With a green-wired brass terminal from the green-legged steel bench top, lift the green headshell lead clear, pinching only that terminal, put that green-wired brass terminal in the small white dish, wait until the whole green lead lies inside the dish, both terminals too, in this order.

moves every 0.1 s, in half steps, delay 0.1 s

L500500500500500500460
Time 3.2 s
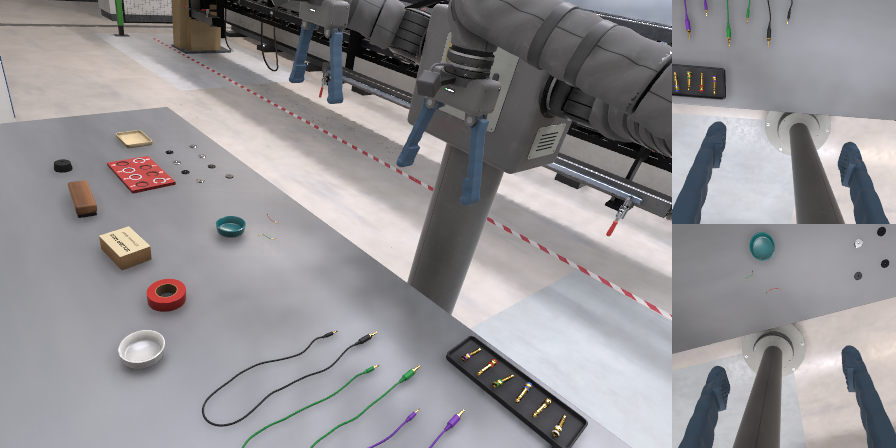C531 R497562474500600500440500580124e465514549 L549573408500600500440500580124e612526356

R490500513500506500500 L492504503500496500460
R473500535500514500500 L479512510499490499460
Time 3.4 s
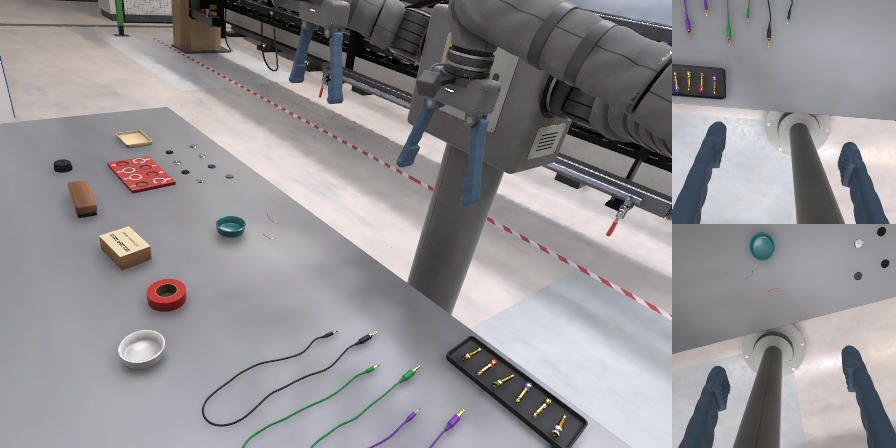C531 R497562474500600500440500580124e465514550 L549573408500600500440500580123e612526356

R447500569500528500500 L450526521499476499460
R422500603500542500500 L418544536497462497460
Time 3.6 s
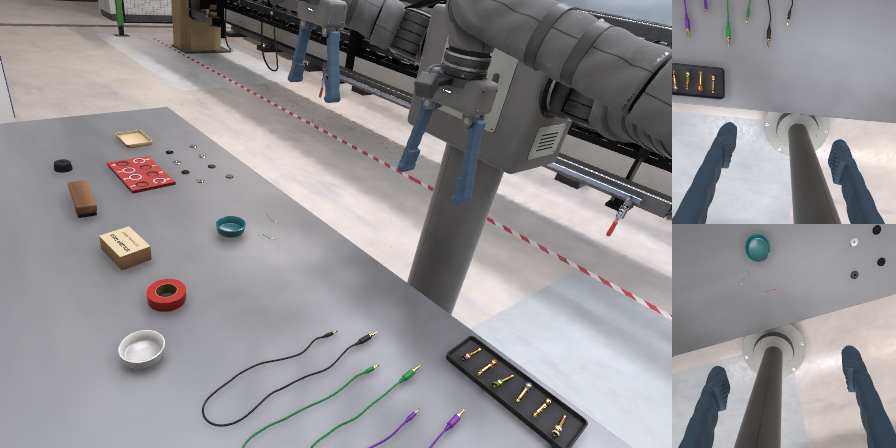C531 R494562478500600500445500583124e465515554 L547575409500600500437500577084e609526357

R403500627500552500500 L388558546496448496460
R392500641500558500500 L370570556494440494460
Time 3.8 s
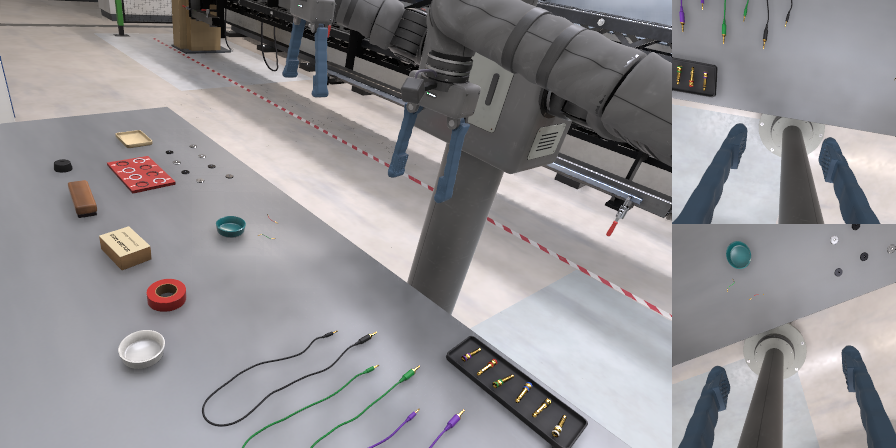C531 R487562486500600499456501590124e467517566 L539579412502600499428502569060e600528359

R399500634500554500500 L360576560494434494460e343548560
R415500616501546501500 L357580563494432494471e348556571
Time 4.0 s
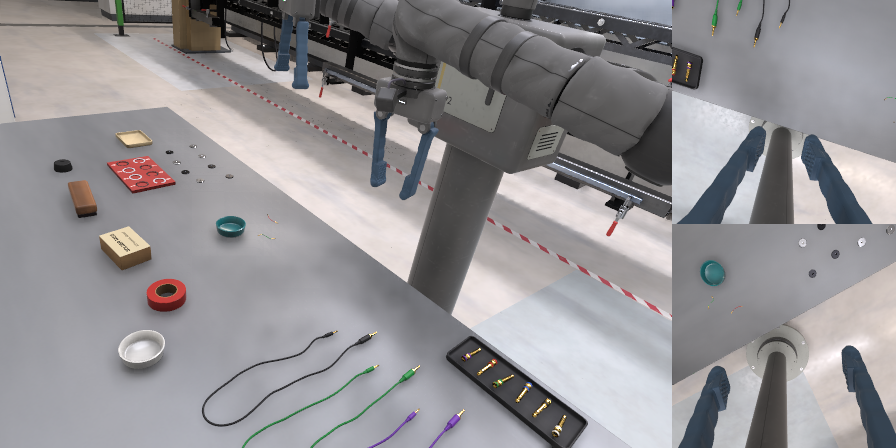C531 R479562497500600499470501595124e470519578 L529584417504600498417504556026e588531363

R440500582501534501500 L357584563494430494500e357562580
R466500548 L357586563496430493500e367564590
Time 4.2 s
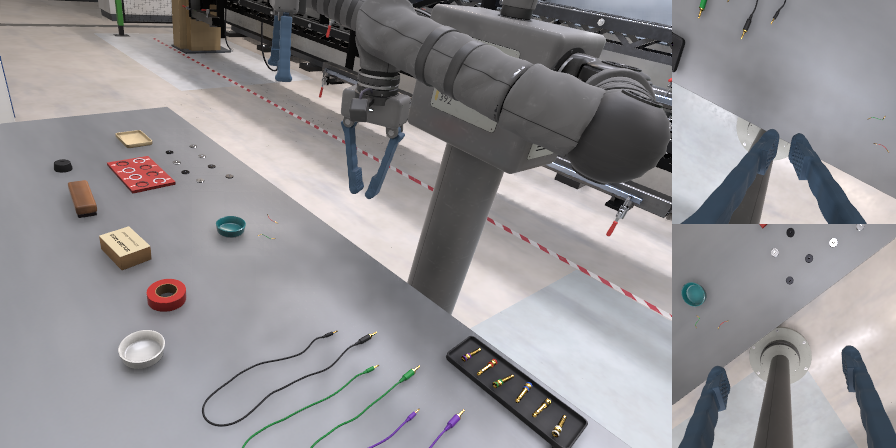C531 R473562505500600499480501598124e474521586 L518590422507600498409507540013e577535369

L358592562497430494500e378568596
L363596560497430494500e389570601
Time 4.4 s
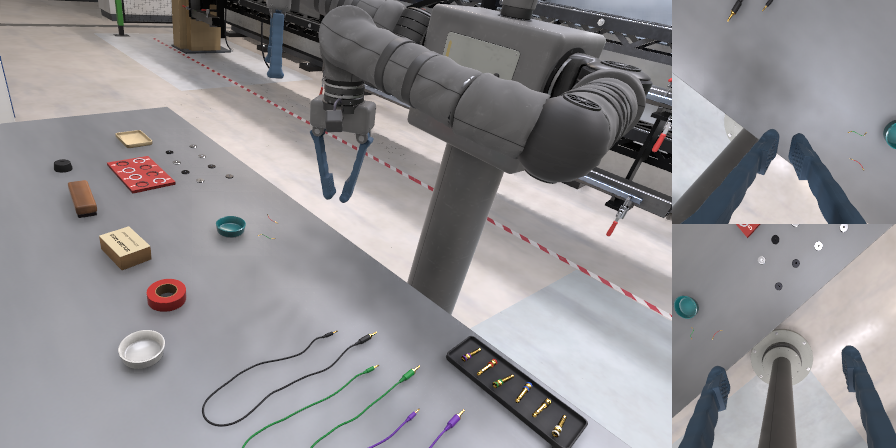C531 R472562507500600499484501599124e475522588 L508597426510599498403510523013e566540376

L374602555499434496500e405574600
L389604548499438496500e423574596
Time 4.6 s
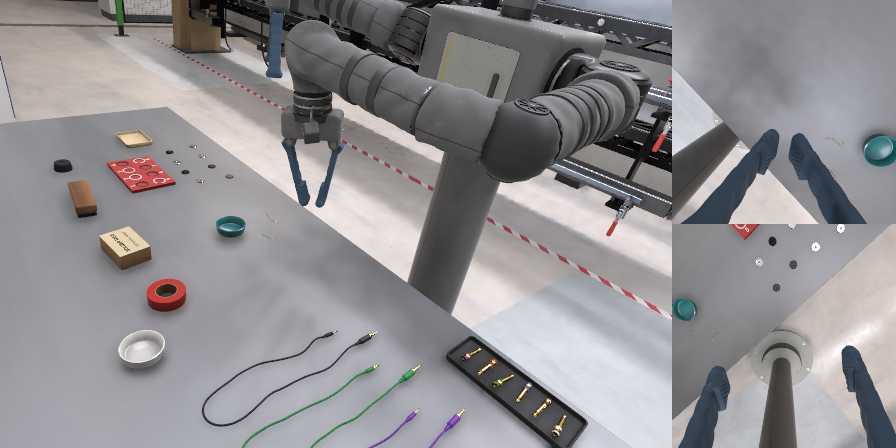C531 R471562508500600499484501599124e475522588 L498604431512599500401512505013e558545384

L418596536500448497500e446568576
L448578524499460499500e470556552
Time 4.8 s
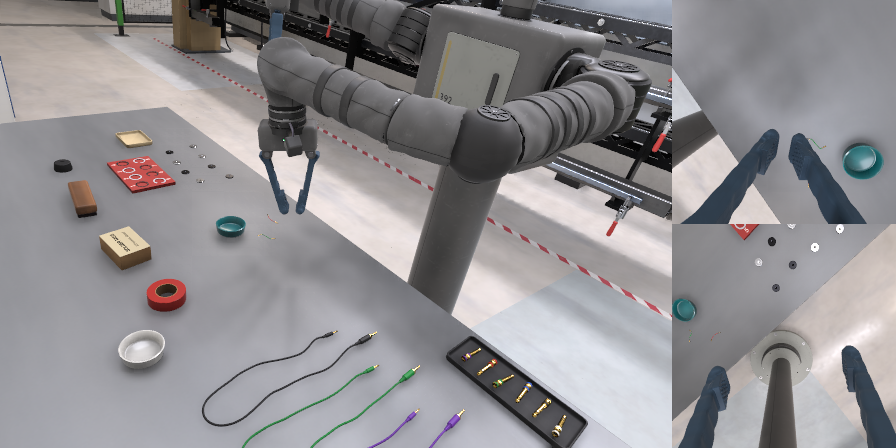C531 R471562508500600500484500599124e475521588 L490612434514599502402514490013e553550391

L472554511
L487530504499486501500
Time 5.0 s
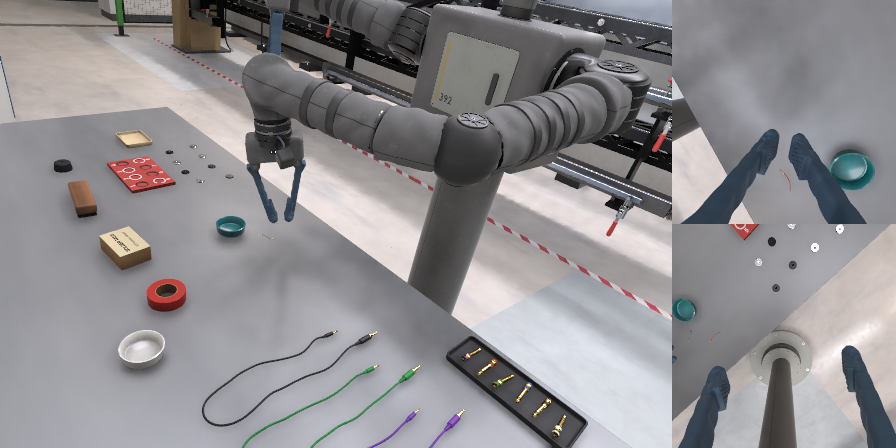C531 R471562508500600500484500599124e475521588 L487617436515599502403515482013e551554394

L494514500
hold
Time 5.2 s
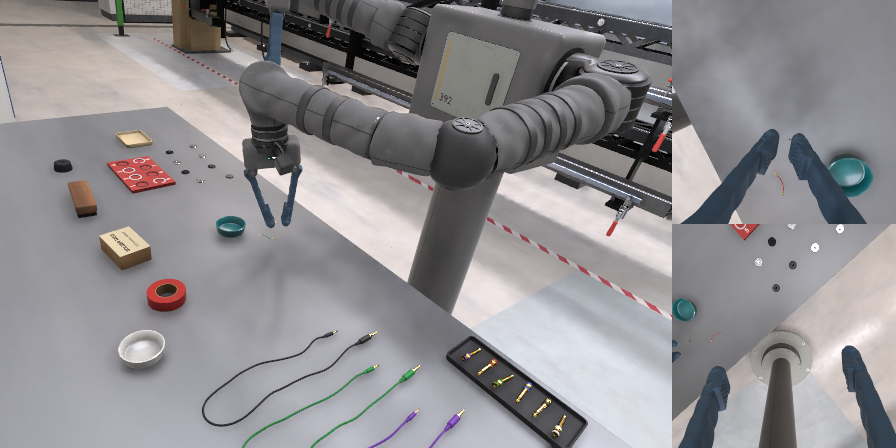C531 R471562508500600500484500599124e475521588 L487618436514599503403514479013e551555395

hold
hold
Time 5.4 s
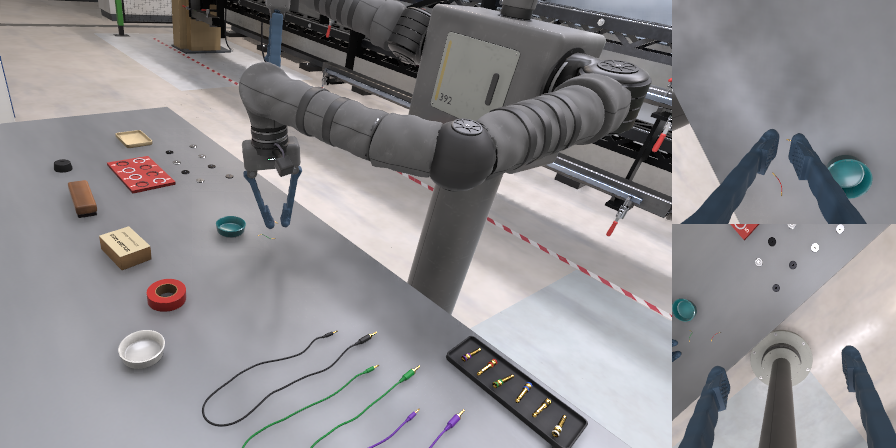C531 R471562508500600499484500599124e475522588 L487619436514599503403514479013e551555395

L500504503
L497528514
L496552527500498500500
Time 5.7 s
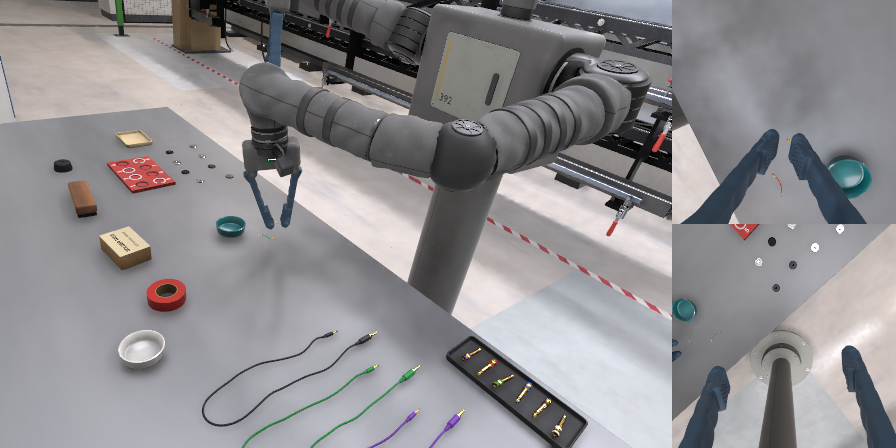C531 R471562508500600499484500599124e475522588 L487619436514599503403514479013e551556395

L496562527
L496554518
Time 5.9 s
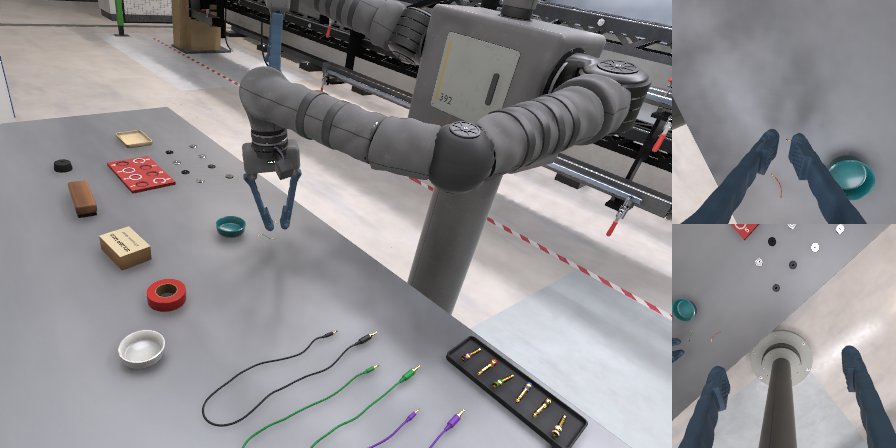C531 R471562508500600499484500599124e475522588 L486623438514599503403514478013e550559397

L499540510
L500528503
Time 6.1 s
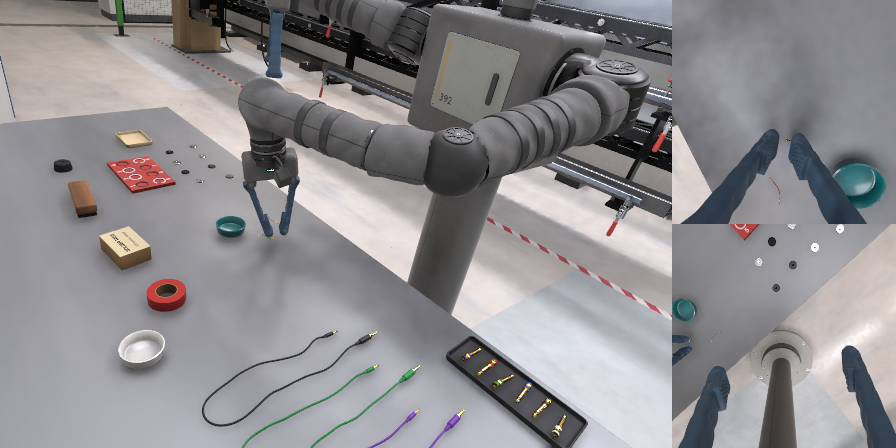C531 R471562508500600500484500599124e475522588 L486627439514599503403514478013e550561398

hold
L500508500
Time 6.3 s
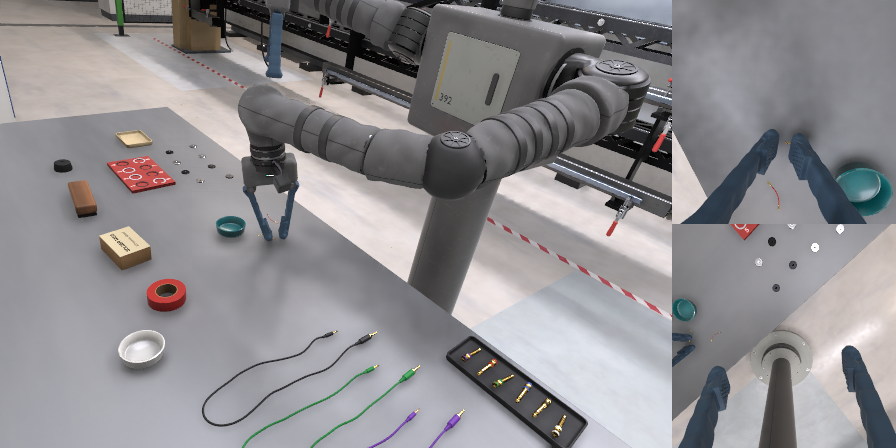C531 R471562508500600499484500599124e475522588 L486629440514599503403514478013e550562398

hold
hold
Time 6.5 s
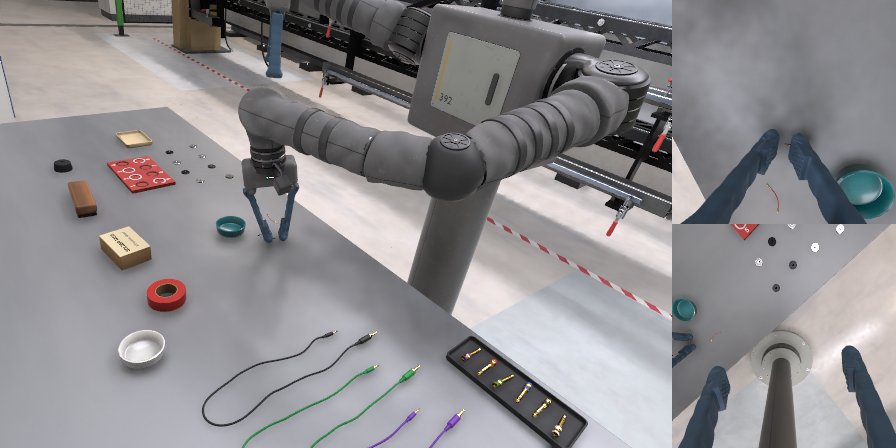C531 R471562508500600499484500599124e475522588 L486629440514599503403514478012e550562398

hold
hold
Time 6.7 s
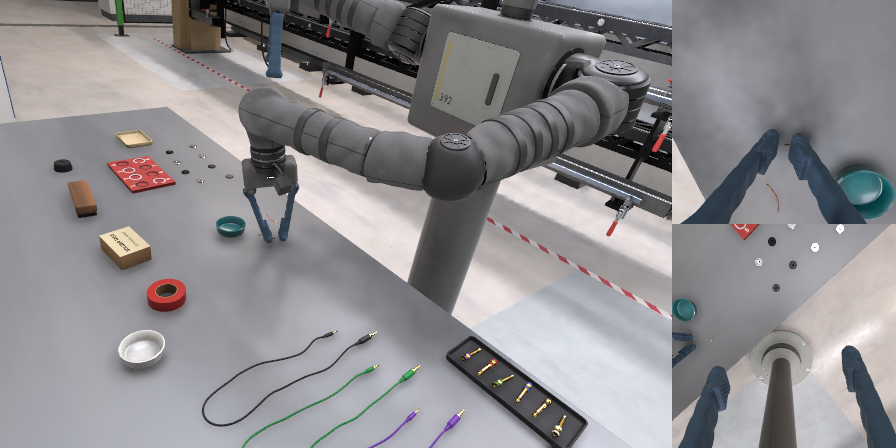C531 R471562508500600499484500599124e475522588 L486629440514599503403514478012e551562398

hold
hold
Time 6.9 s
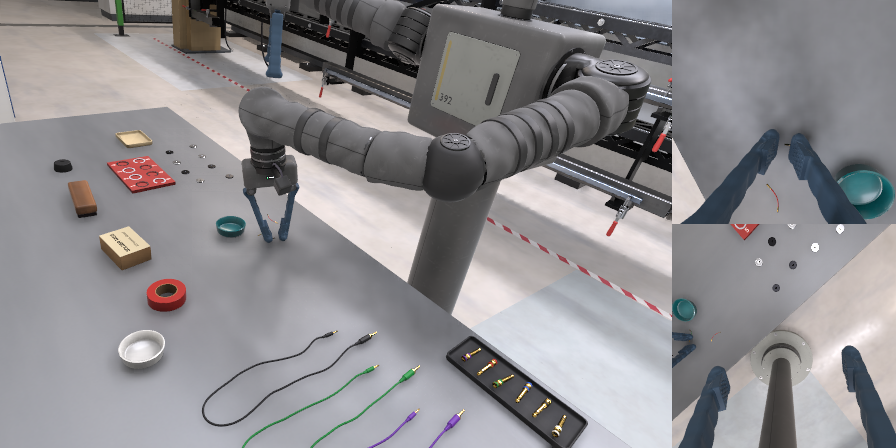C531 R471562508500600499484500599124e475522588 L486629440513599503403514478012e551562398

hold
hold
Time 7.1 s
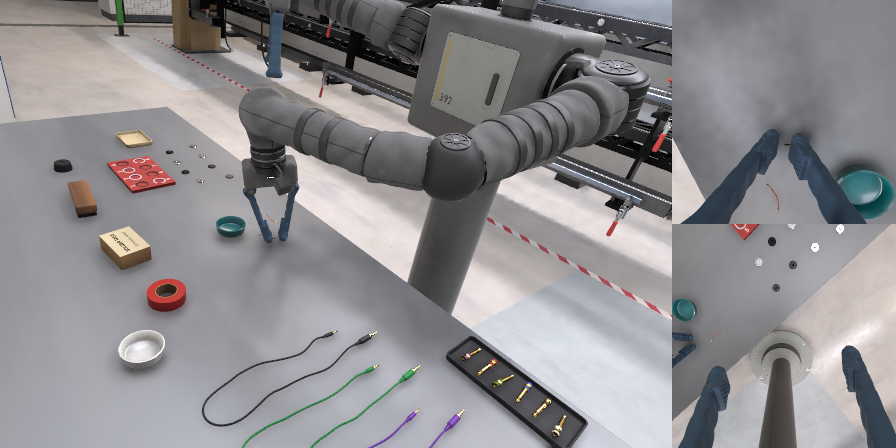C531 R471562508500600499484500599124e475522588 L486629440513599503403514478012e551562398

L504502504500496500500
L511502511500492500500
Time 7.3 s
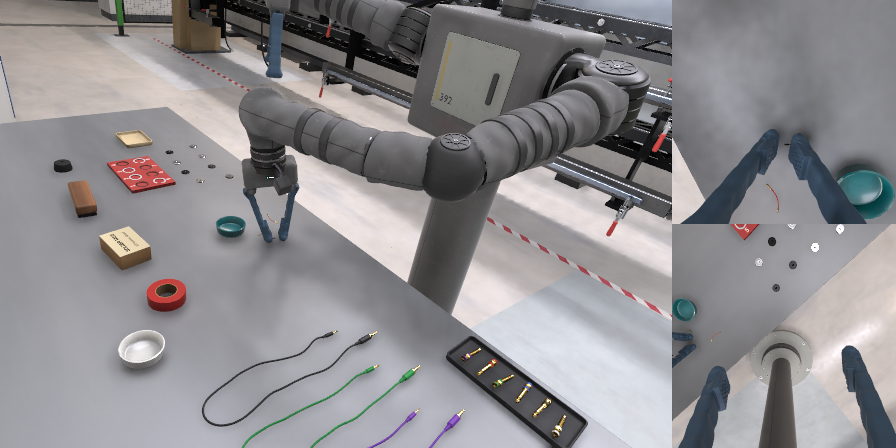C531 R471562508500600499484500599124e475522588 L486629440513599503403514478012e551562398

L525502526500482500500
L538502538501472499500
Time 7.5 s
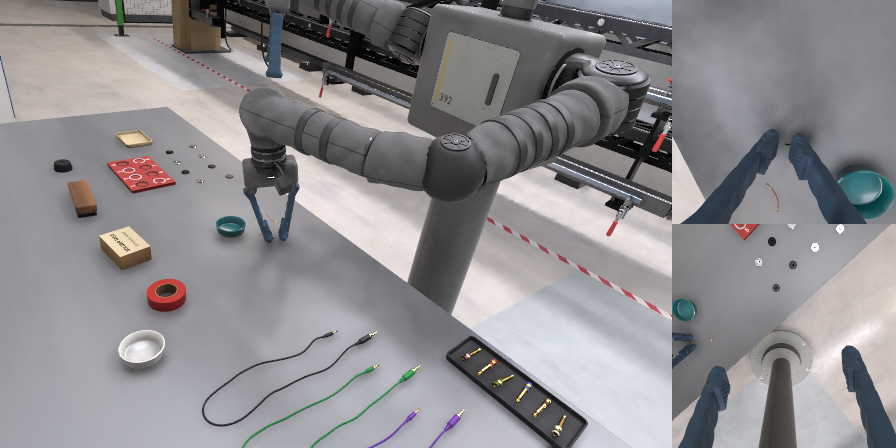C531 R471562508500600499484500599124e475522588 L486629440513599503404513476013e551562398

L549502547501464499500
L556504554501460499500
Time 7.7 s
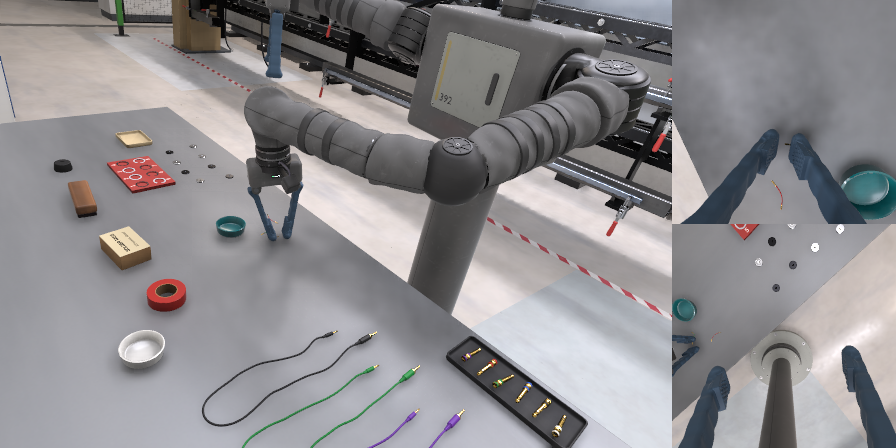C531 R471562508500600499484501599124e475522588 L489629443513599504406513469013e552564397

L558502558501458499500
L558504558500456500500e520530489
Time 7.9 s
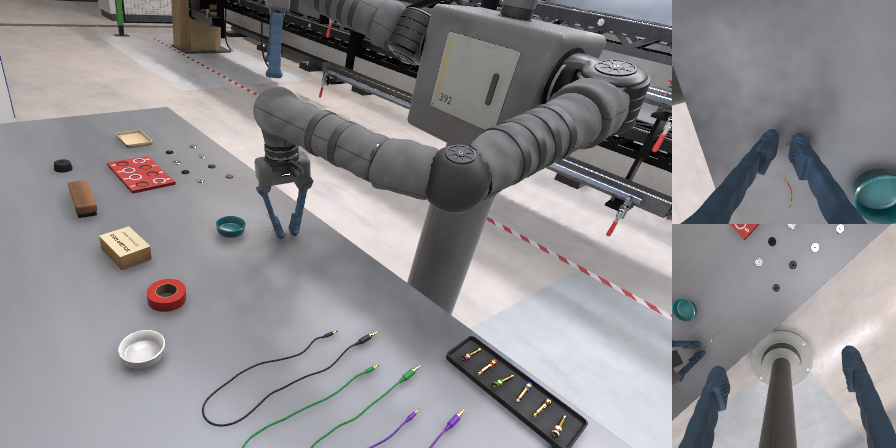C531 R471562508500600499484501599124e475522588 L493629447512599505410513459013e554567395

L559502560501456499500e517524492
L558502558501456499500e514518492
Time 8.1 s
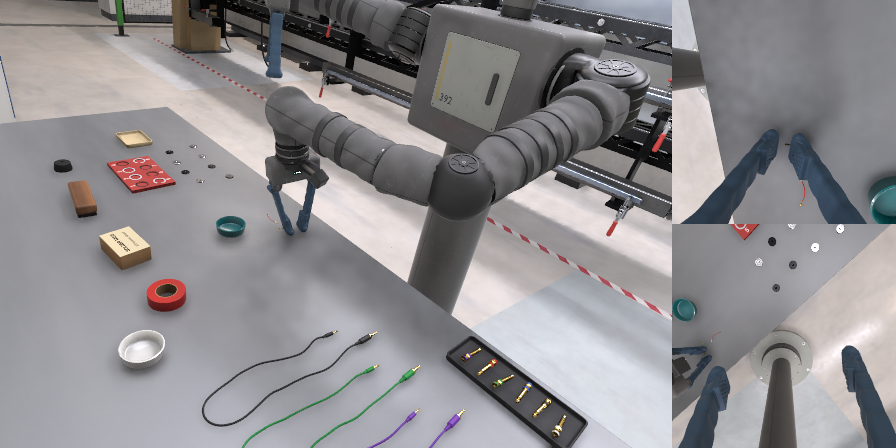C531 R471562508500600499484501599124e475522588 L497629451511599507415513449013e556569395

L559502557501466499500
L558504553500476497500
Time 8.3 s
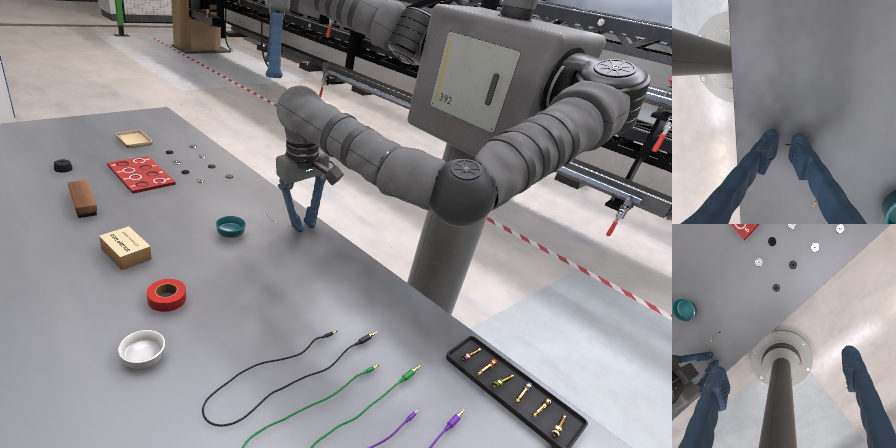C531 R471562508500600499484501599124e475522588 L502629456510599508421513440013e557570394

L549504544
L537504534
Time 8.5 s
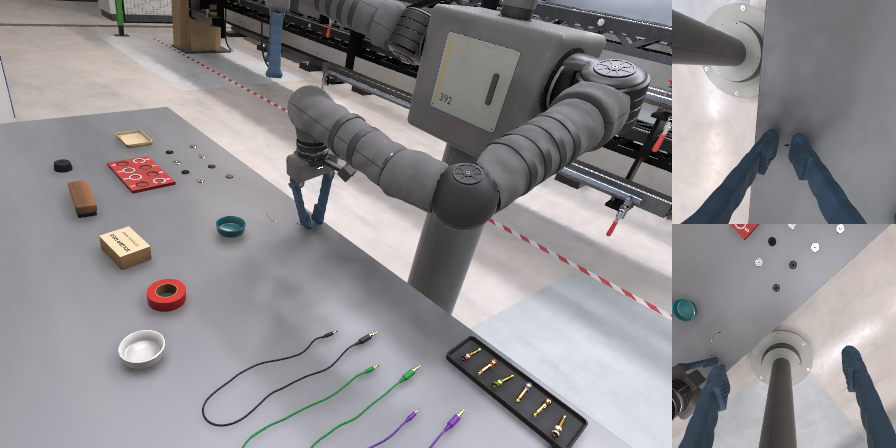C531 R471562508500600499484501599124e475522588 L506629460510599509425513435013e557571394

L524502521
hold
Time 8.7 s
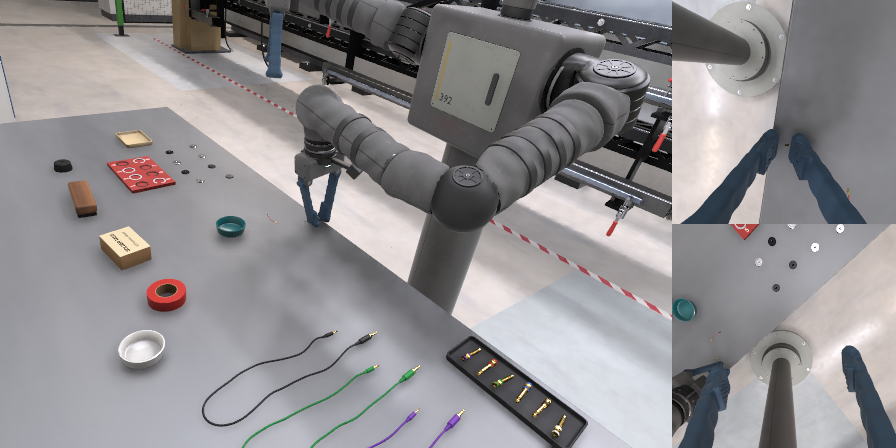C531 R471562508500600499484500599124e475522588 L508629462510599509426513434013e557572394

hold
hold
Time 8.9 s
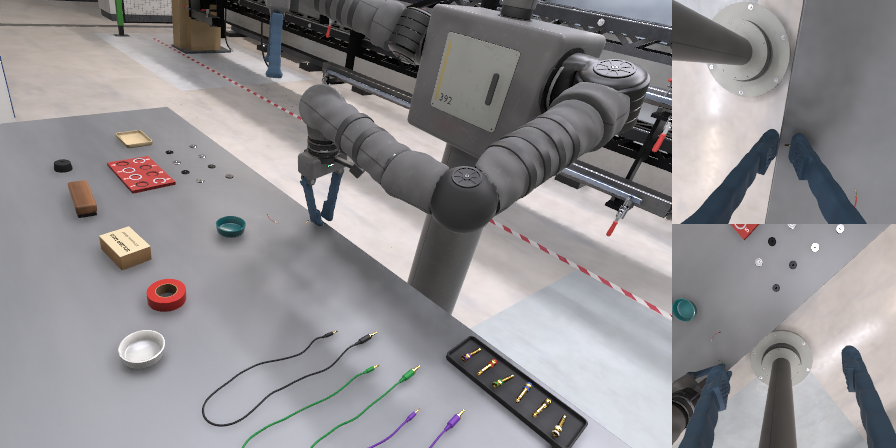C531 R471562508500600499484500599124e475522588 L509629463510599509426513434013e557572394

hold
hold
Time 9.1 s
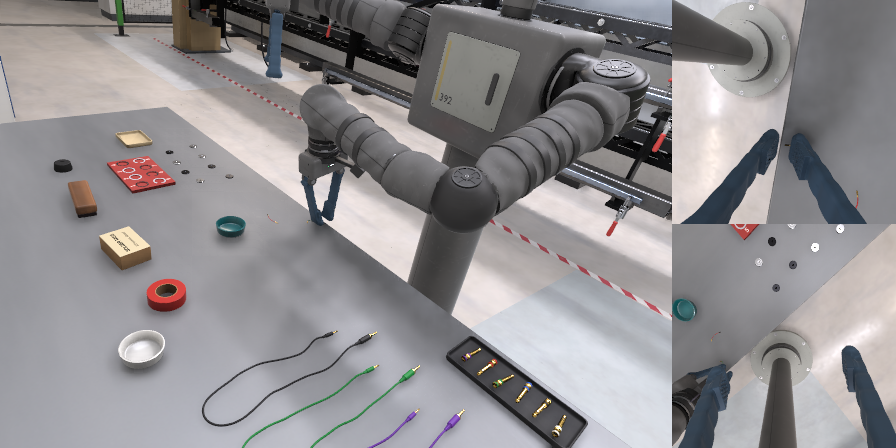C531 R471562508500600499484500599124e475522588 L509629463510599509426513434013e557572394

hold
hold
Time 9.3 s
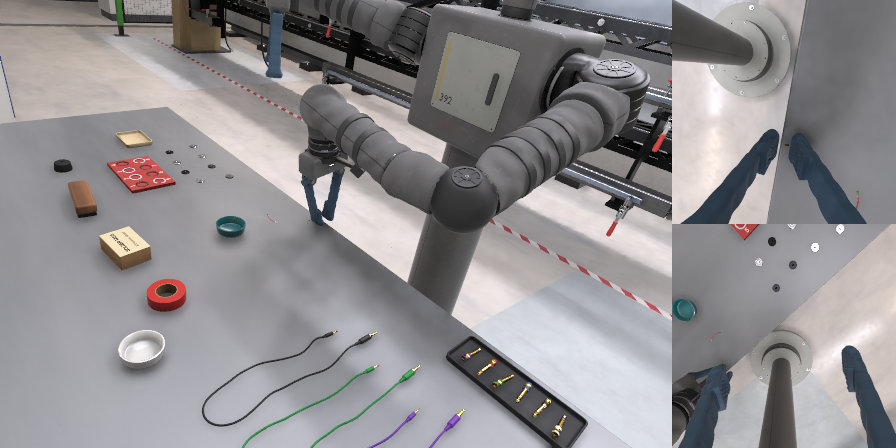C531 R471562508500600499484500599124e475522588 L509629463510599509426514434013e557572394

hold
L506504506
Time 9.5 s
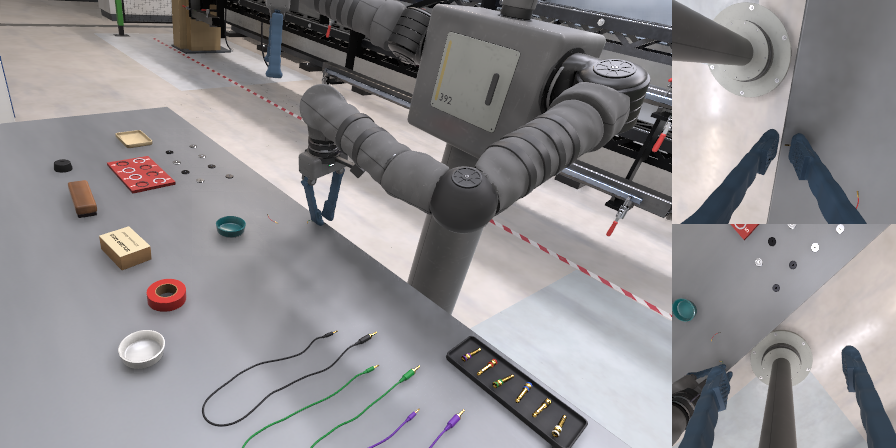C531 R471562508500600499484500599124e475522588 L509629463510599509426514434013e557572394

L511504511
L517504514
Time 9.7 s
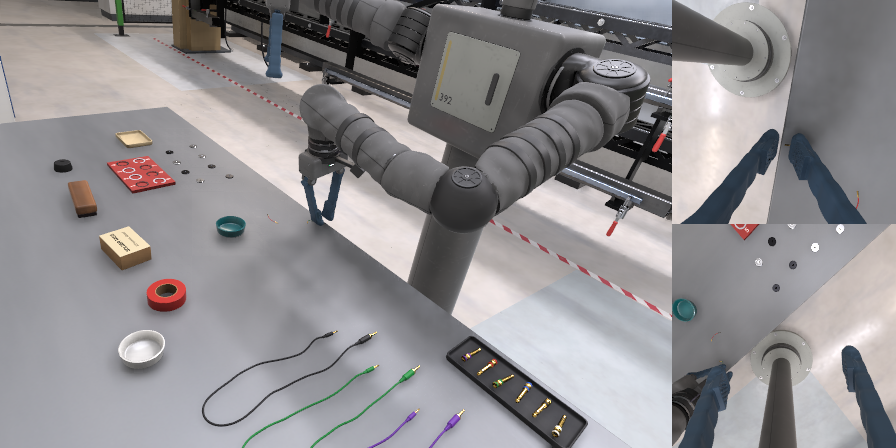C531 R471562508500600499484500599124e475522588 L510629463510599509426514434013e557572394

L518502516
L515502513
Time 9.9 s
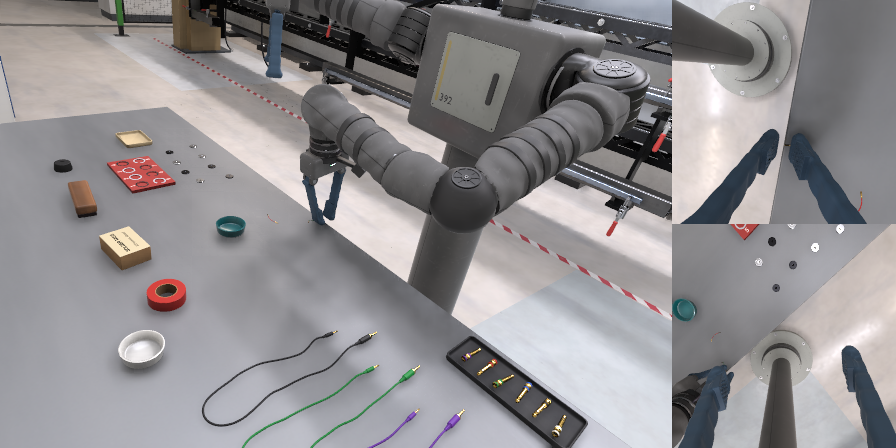C531 R471562508500600499484500599124e475522588 L511629464510599509426514434013e557572394

hold
L507496504
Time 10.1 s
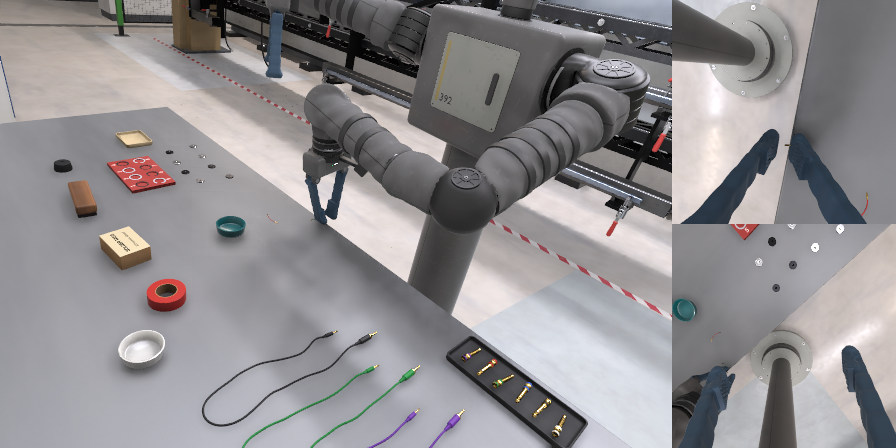C531 R471562508500600499484500599124e475522588 L512629465510599509426513434013e557573395

L506492503500494497500
L506488503497466492500e494490500
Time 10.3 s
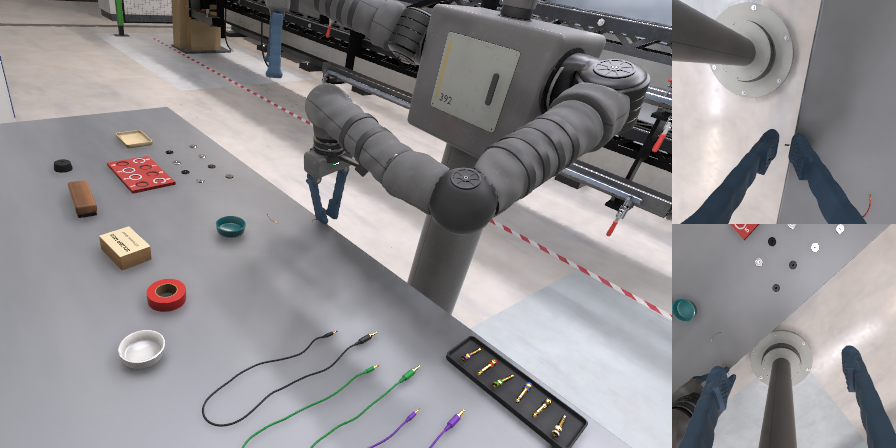C531 R471562508500600499484500599124e475522588 L512629465510599509426514434013e557572395

L506484503493430484500
L507486504489396474500e491500511
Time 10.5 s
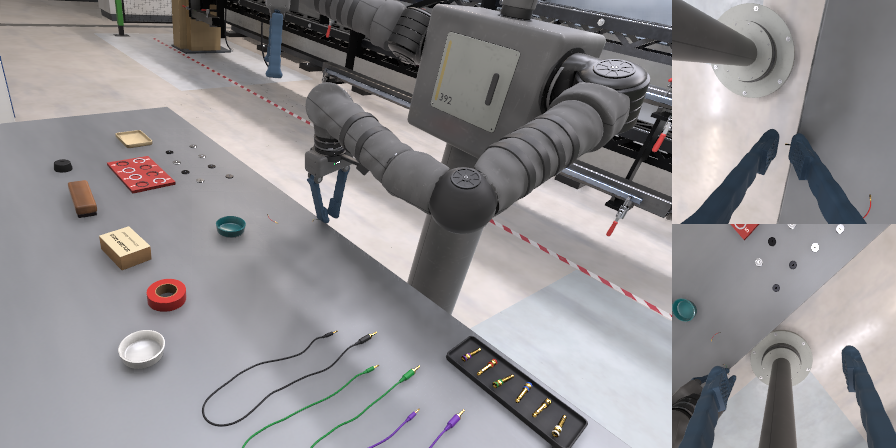C531 R471562508500600499484500599124e475522588 L513628466512599509432515429013e557572395

L510490504486372469500e496512513
L510496504485358465500e500518511
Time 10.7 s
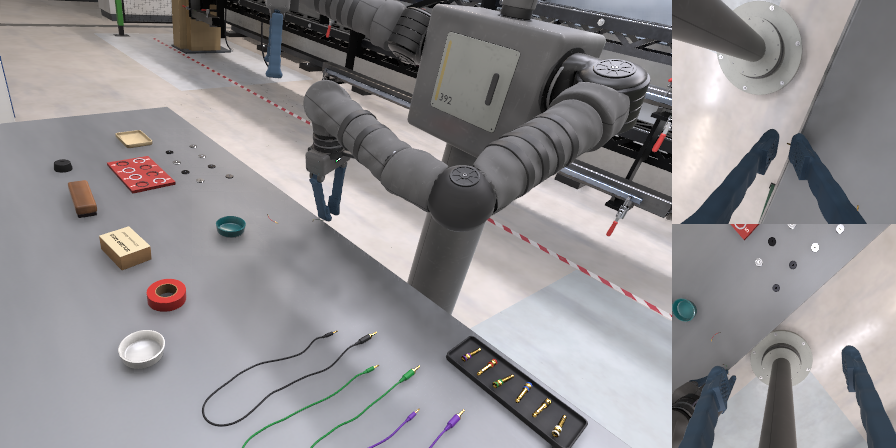C531 R471562508500600499484500599124e475522588 L513627466515598510455516412013e556572396

L507500504483352463500e506526511
L503504506483358463500e511532509
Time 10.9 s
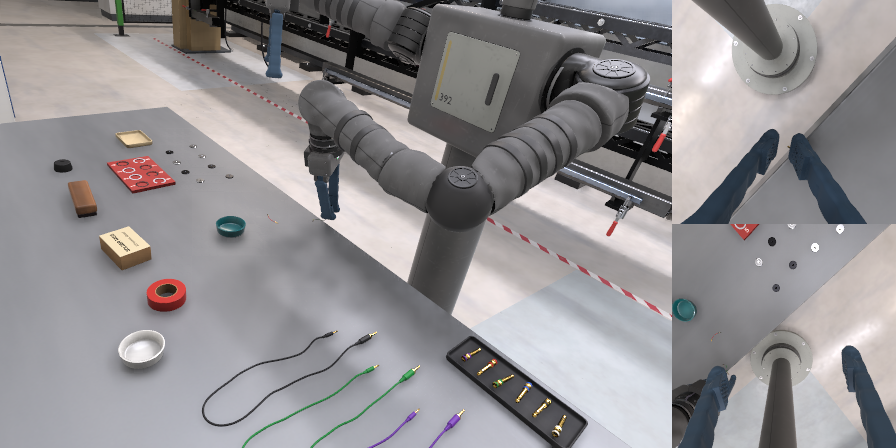C531 R471562508500600499484500599124e475522588 L514627466520597513491515401013e557574396

L503508506485370467500e514532506
L501512504487396473500e514530503
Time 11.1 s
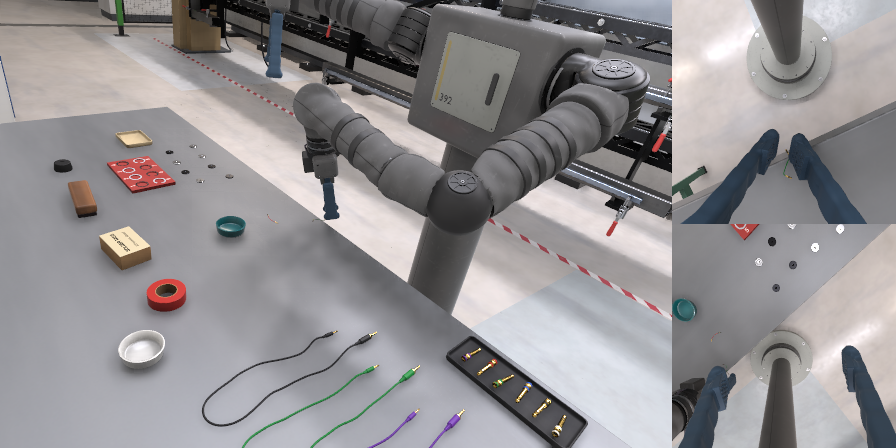C531 R471562508500600499484500599124e475522588 L514627466524596517529510405013e558577397

L500516503492424480500
L497518500494454489500
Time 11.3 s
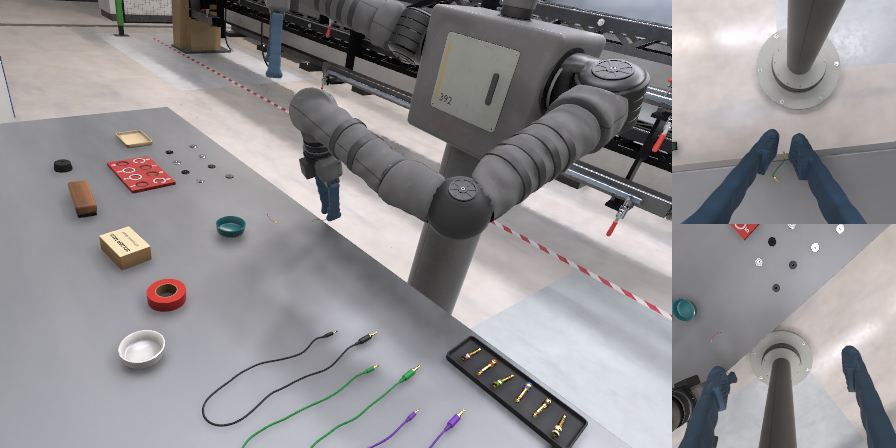C531 R471562508500600499484500599124e475522588 L514628467525594521555503417013e559579397

L499520499
hold
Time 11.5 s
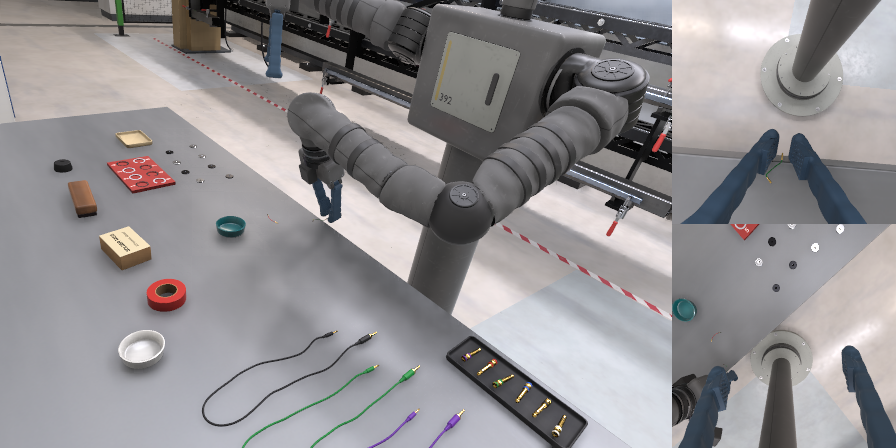C531 R471562508500600499484500599124e475522588 L514629467526594523565501424013e559580398

L499508499
hold
